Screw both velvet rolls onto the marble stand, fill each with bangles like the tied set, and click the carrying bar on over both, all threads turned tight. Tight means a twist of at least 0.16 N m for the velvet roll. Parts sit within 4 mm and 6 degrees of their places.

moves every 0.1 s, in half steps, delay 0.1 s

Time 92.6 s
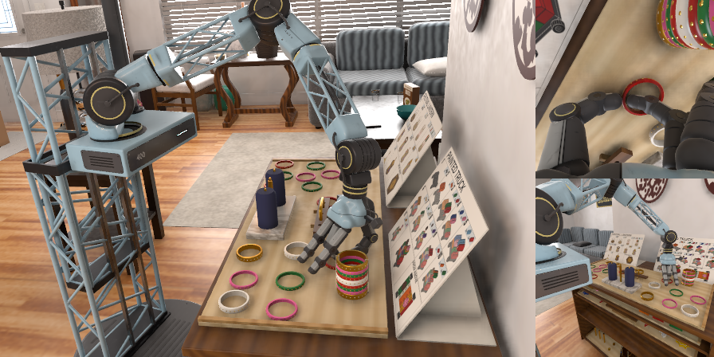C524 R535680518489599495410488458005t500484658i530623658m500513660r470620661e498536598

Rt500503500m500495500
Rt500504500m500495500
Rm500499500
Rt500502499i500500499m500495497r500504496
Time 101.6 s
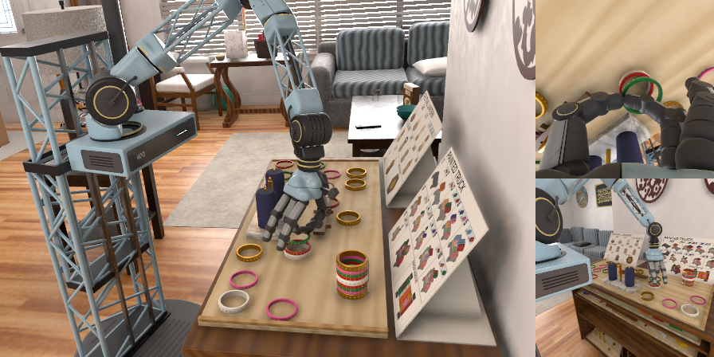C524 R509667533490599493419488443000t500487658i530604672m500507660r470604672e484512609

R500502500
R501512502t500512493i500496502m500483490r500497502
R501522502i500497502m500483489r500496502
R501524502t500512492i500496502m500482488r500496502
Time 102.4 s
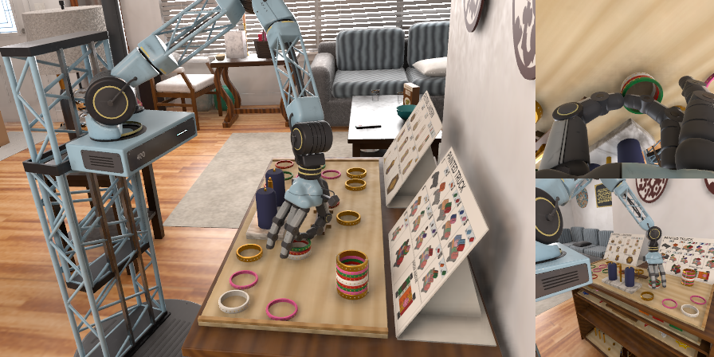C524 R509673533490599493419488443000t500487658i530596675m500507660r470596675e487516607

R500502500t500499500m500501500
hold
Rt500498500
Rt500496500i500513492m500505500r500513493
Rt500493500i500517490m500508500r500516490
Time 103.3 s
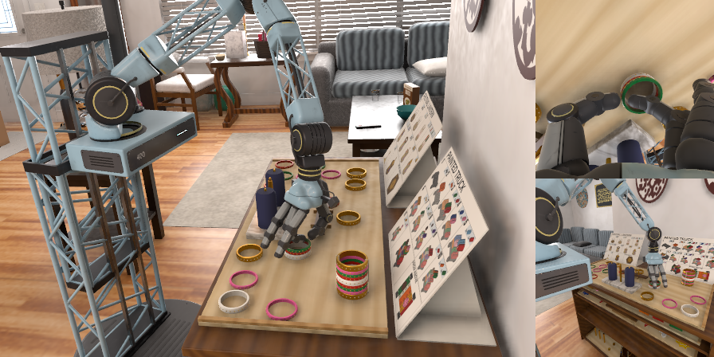C524 R509674533490599493419488443013t500480658i530617663m500517661r470619662e487516607

R500498500
R500486500r500505496
R495472496
R477464484500494500500
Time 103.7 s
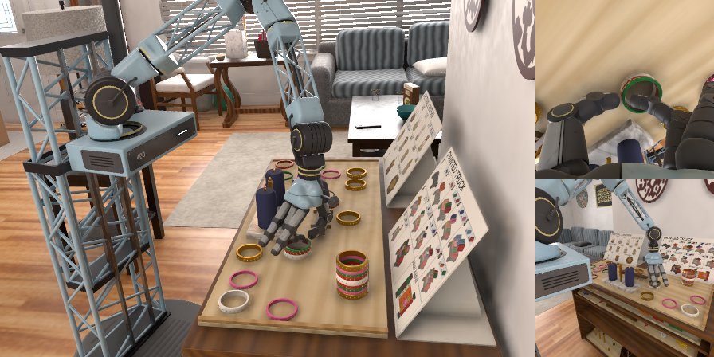C524 R509672534490599493419488443014t500480658i530625657m500518661r470622659e486514608

R455466466500488500500
R433482449500484500500
R417500437500478500500
R409508433498474501500
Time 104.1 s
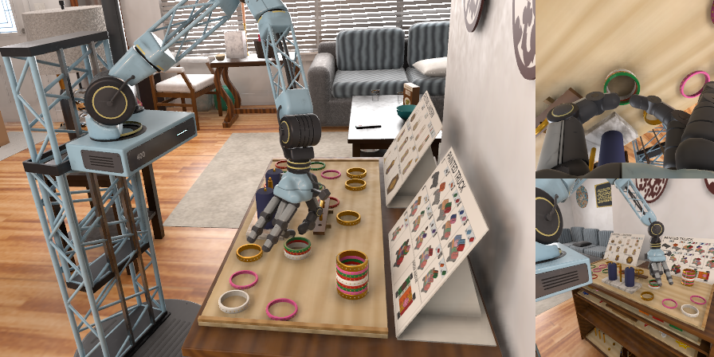C524 R498667526491599492425488435014t500480658i530624657m500518661r470625657e481505596

R410508434498474501500e480472407
R416508440501478502500e480478410
R425510447501482502500
R440512457498486501500
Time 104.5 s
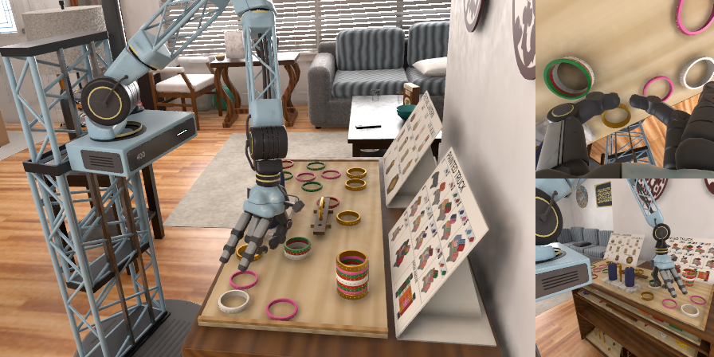C524 R480669512492599491438488423014t500480658i530624657m500518661r470625657e476500576

R455514466498490501500
R473516481500494500500
R489514493
R496508498
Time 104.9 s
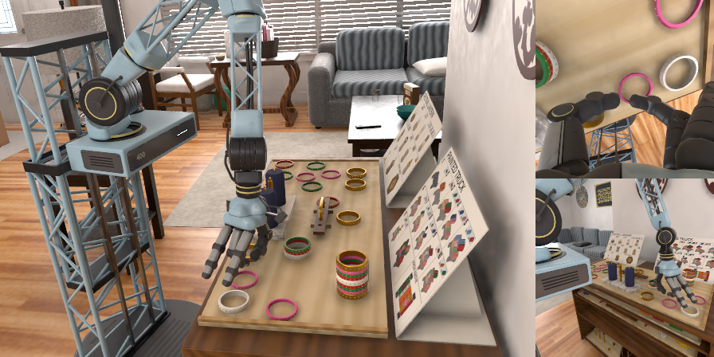C524 R472672506493599490443488419014t500480658i530624657m500518661r470625657e474499565

hold
hold
hold
R503514505
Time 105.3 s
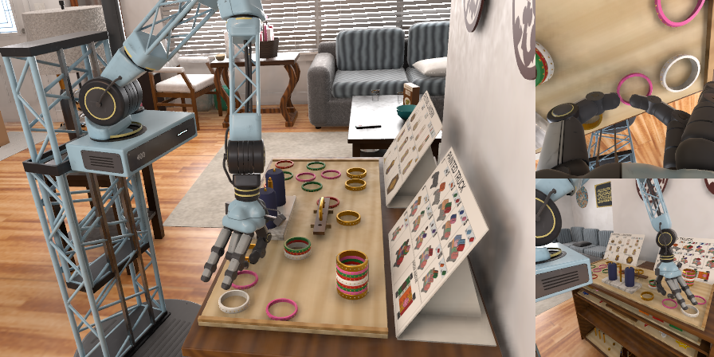C524 R472672506493599490443488419014t500480658i530624657m500518661r470625657e474500565

R505530509
R504534507
R501526502
R499518503
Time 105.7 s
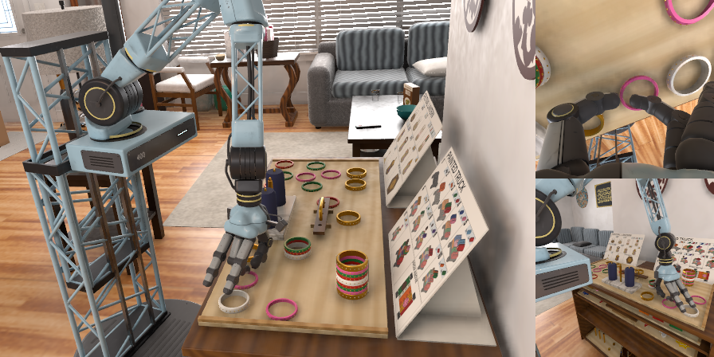C524 R473678507493599490443488419014t500480658i530624657m500518661r470625657e476503561

R500514500t500502499m500498499
R500510500t500505499m500494499
hold
Rm500495500
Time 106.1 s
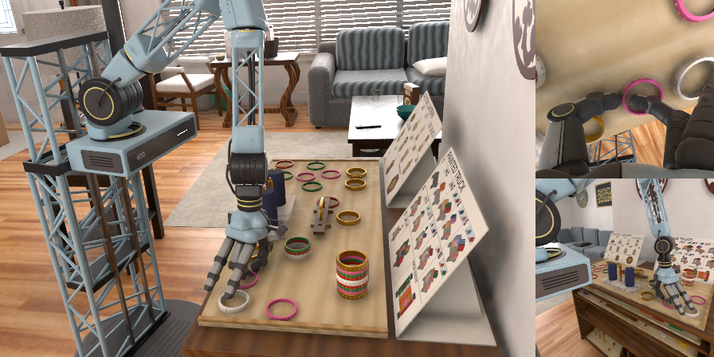C524 R473680508493599490443488419009t500482657i530624657m500514660r470625657e476504559

Rt500503501m500495500
Rt500503501m500495500
Rt500503501
Rt500504501m500497500
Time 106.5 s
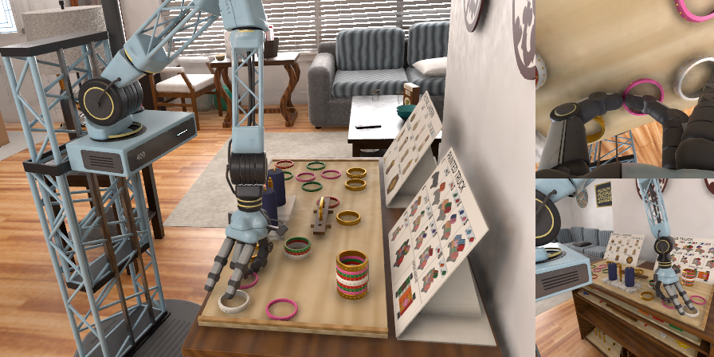C524 R473680508494599490443489419001t500485657i530624657m500509660r470625657e476504559

Rt500501499m500497498r500499501
Rt500501499i500498502m500496497r500497503
R498498497t500502499i500497503m500494497r500496503
R499490498i500496503m500495498r500496503
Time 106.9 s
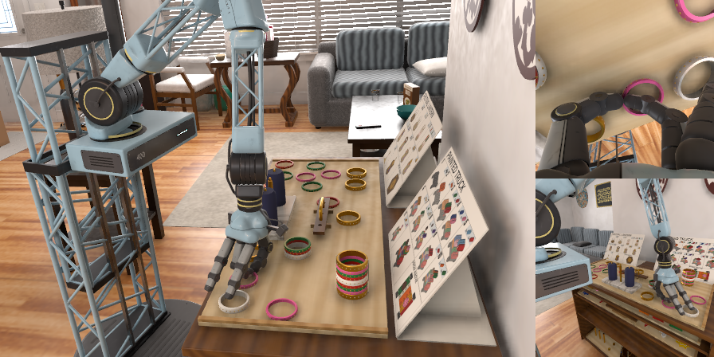C524 R473680508494599490443488419000t500485657i530624658m500508659r470623658e476504559

R502480503498498501500t500503499i500497503r500497502
R511474510500496500500t500504498i500497502m500495497r500494504
R527468526500492500500t500504498i500495504m500494497r500494505
R544466539500488500500t500504498i500494505m500493496r500493505
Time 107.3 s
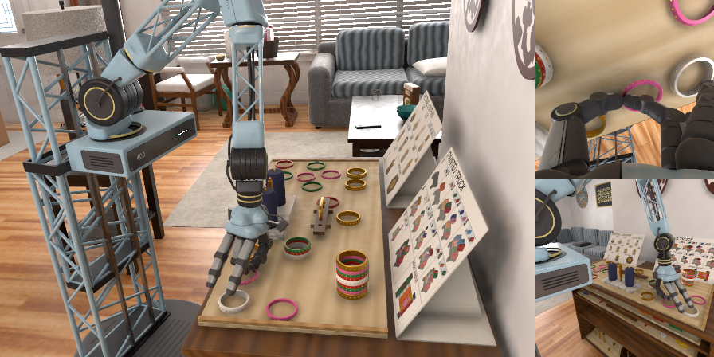C524 R474676509494599490445488418000t500486657i530619662m500507660r470617663e475501566

R560462555500482500500t500505498i500492506m500492496r500492505
R570462563498476501500i500492506m500492495r500492505
R572460564498474501500r500492505
R573460566501474502500t500506497i500494504m500490495r500492505
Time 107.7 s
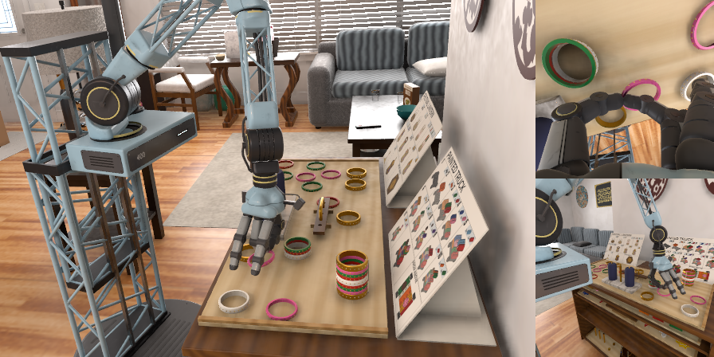C524 R487668521495599489458488410000t500486658i530611668m500507660r470608669e475497586

R570468561501478502500r500492505e494494580
R562480554500482500500t500507496m500490494r500492504e497502567
R550498545500486500500i500497501m500489493r500492504
R535514533502490499500t500508496i500497501m500488493
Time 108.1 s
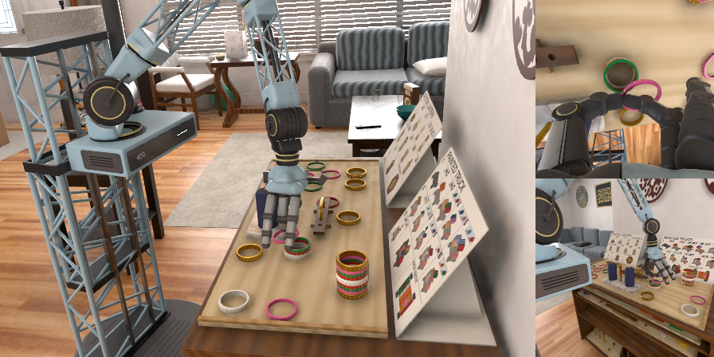C524 R501662533496599488472487405000t500486658i530606671m500506660r470599674e474497600

R521520516t500509495i500497502m500487492
R507516505i500494503
hold
Ri500498501m500486491
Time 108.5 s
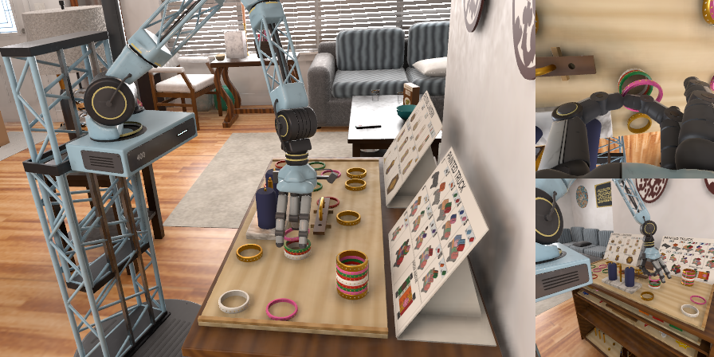C524 R505665536497599488475488404000t500486658i530601674m500506660r470595676e476500600

Rt500510494i500498501
hold
R500504500m500485491
R498514501m500485490
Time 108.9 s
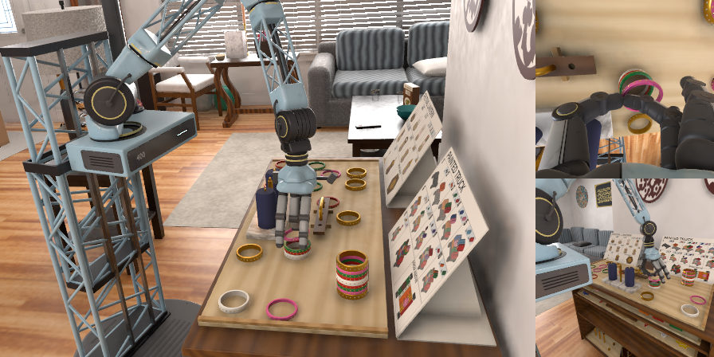C524 R505665536497599489475488404000t500487658i530598675m500506660r470595676e476500599

R498524501t500511494i500499500m500484490
R500524500t500511493
R500520500i500498500m500483489
R501514502i500498501
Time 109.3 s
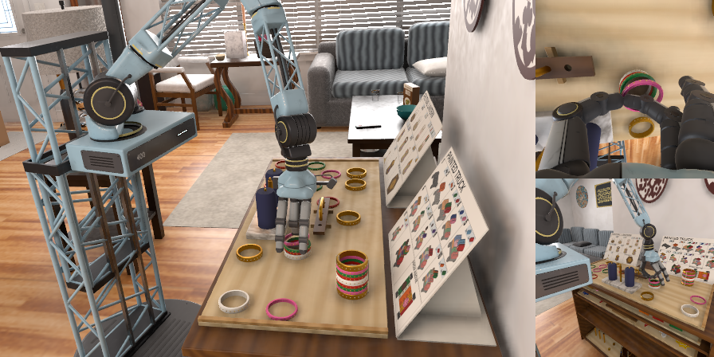C524 R505670536497599489475488404000t500487658i530596676m500507660r470595676e479502597

R500508500t500509495m500487492
R499504498t500503498i500501500m500495497
R499504498t500499500m500501500
hold
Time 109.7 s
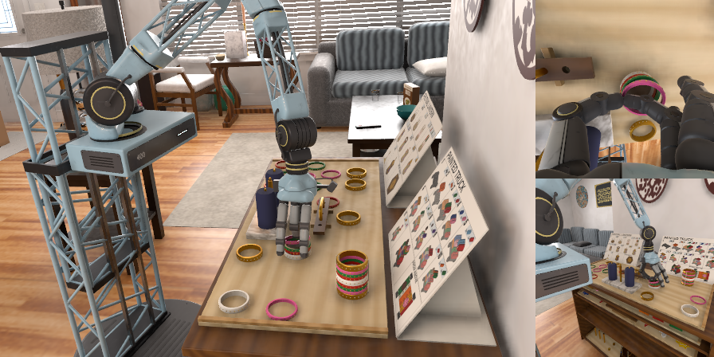C524 R505672537497599489475488404000t500487658i530595676m500507660r470595676e479503597

Rt500497500i500511494m500505500r500511494
Rt500494500i500517490m500508500r500517491
Rt500493500i500518489m500509500r500517490
Ri500516489m500507500r500516489
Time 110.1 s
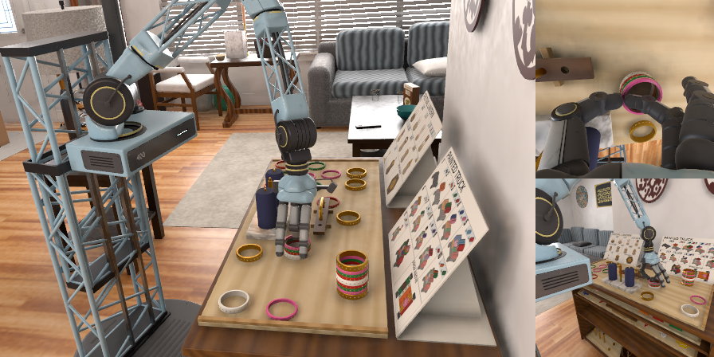C524 R505672536497599489475488404006t500483658i530607670m500512660r470607670e479503596

Rt500498500i500513490r500514490
Ri500509493r500511492
Ri500506495r500506495
R500496500r500502498
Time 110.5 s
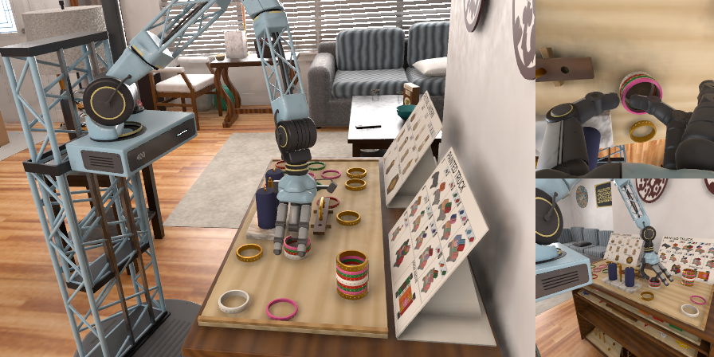C524 R505672536497599489475488404015t500480658i530623659m500517660r470623658e479503596

R499482503r500501499
R500468507r500504496
R501462534500496500500
R505466569500490500500
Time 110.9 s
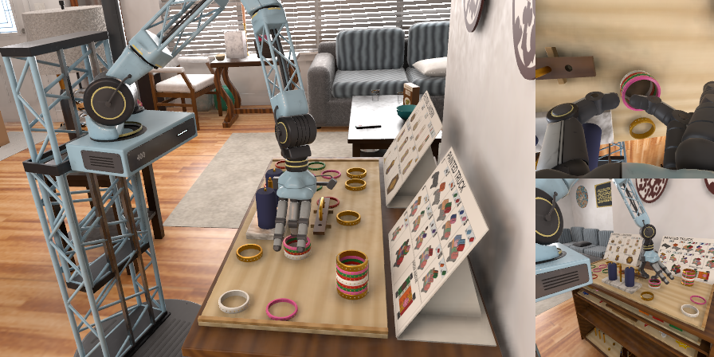C524 R505667538497599489475488404015t500480658i530625657m500518660r470622660e476499601

R506478601498486501500r500504496
R508492620498482501500
R509502629500480500500e470494587
R509502629500478500500
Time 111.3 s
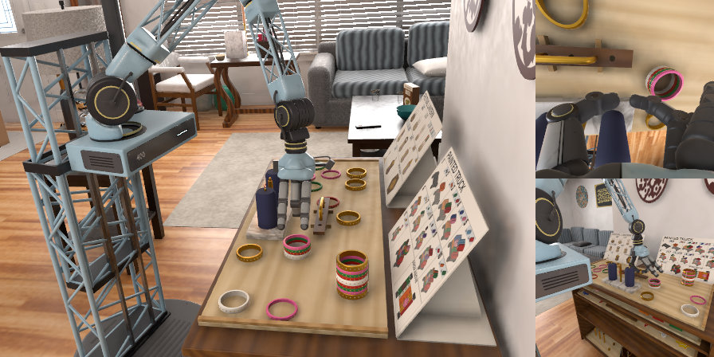C524 R507664560498599488486487402015t500480658i530625657m500518660r470622660e469496618

R509502629501476502500
R509502629501476502500
R508502628502478499500
R508500628502478499500
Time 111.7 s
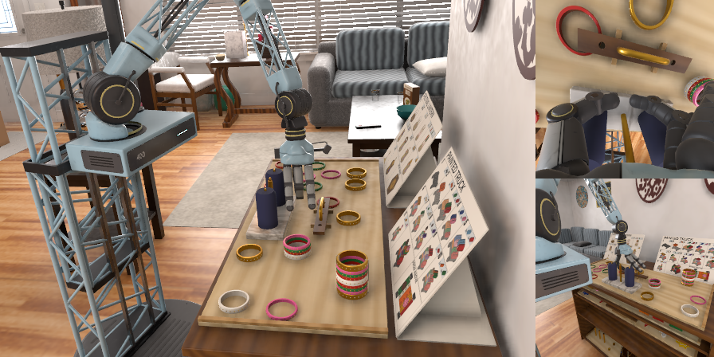C524 R509664587500599487503487401015t500480658i530625657m500518660r470622660e461496635

R508500628500476500500
R510502628500476500500
R509502629503476501500
R508502628503476501500e458514566
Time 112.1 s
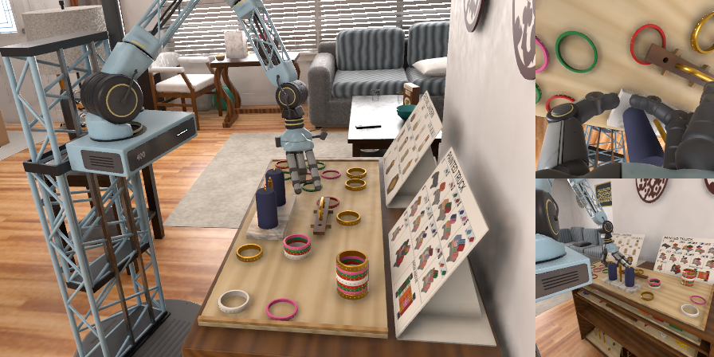C524 R511664615502599487520487403015t500480658i530625657m500518660r470622660e452497650

R508502628500478500500e457520569
R509502629500480500500e459520561
R509506618502482499500e468522551
R506514601502484499500e476526546
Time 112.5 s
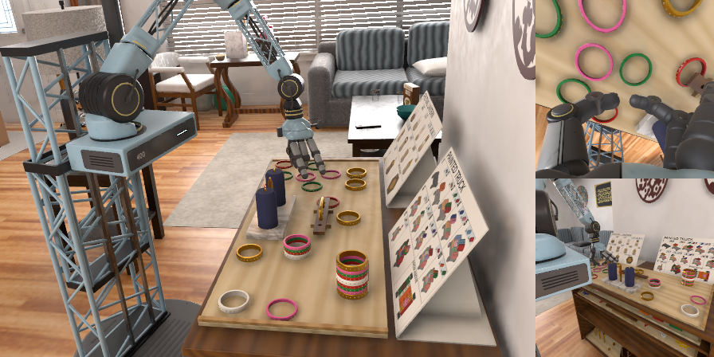C524 R513665642504599488535487407015t500480658i530625657m500518660r470622660e443502664

R504524579502488499500
R504532554502492499500
R502530527
R501522509
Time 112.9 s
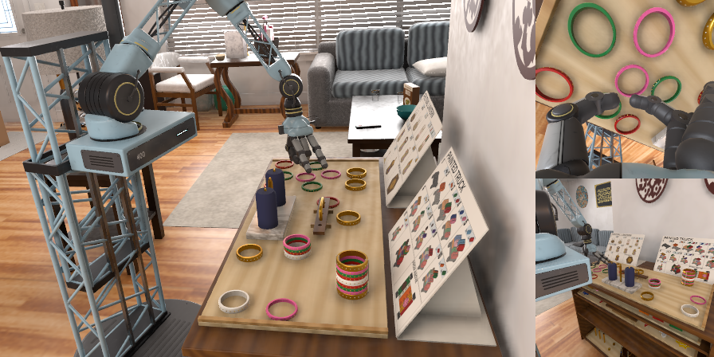C524 R514670657505599488542487410015t500480658i530625657m500518660r470622660e442508671

R501510502
hold
hold
hold
